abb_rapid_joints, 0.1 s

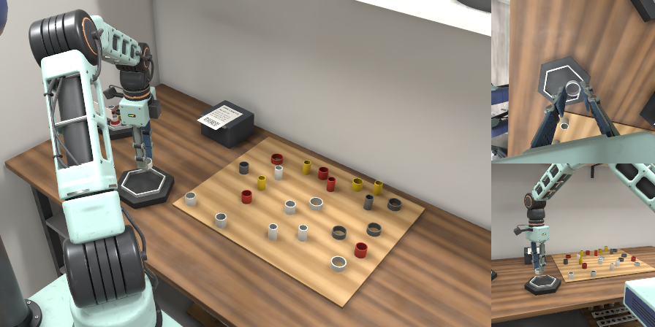R joints -60 42 -23 86 19 56 -89, 427 393 89, 0 0 -100, 86 50 0, 33. Torso joints 297. Base. Camera -261 -518 907, 61 51 -60, 65 -76 1
MoveAbsJ [-60.1,41.8,-23.2,86.3,18.6,56.0,-88.6], vmax, fine, tool0;
g_MoveTo 33.0;
Set_torso [296.8];
Set_base [0.0,0.0,0.0];

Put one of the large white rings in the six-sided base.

MoveAbsJ [-59.9,42.1,-22.7,86.4,18.9,55.2,-89.0], vmax, fine, tool0;
g_MoveTo 29.1;
Set_base [0.0,-0.1,0.0];
